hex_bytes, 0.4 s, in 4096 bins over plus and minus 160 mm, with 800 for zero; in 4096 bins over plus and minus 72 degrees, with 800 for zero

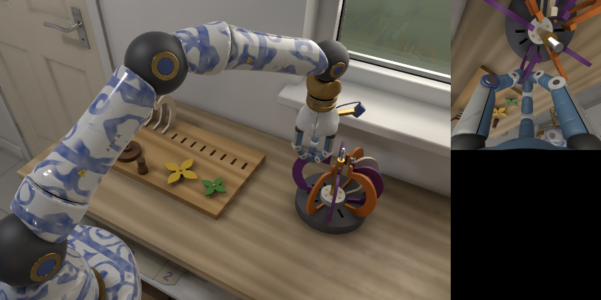R 182 653 686, 0 100 4, -32 4 -95, 0, tips 0 -11 146, 4 5 145, -3 5 144. Base. Camera 816, -1 68 73, 100 2 0

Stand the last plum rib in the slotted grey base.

7E480986980E8147FFDF1800800800800800800800800800800800800
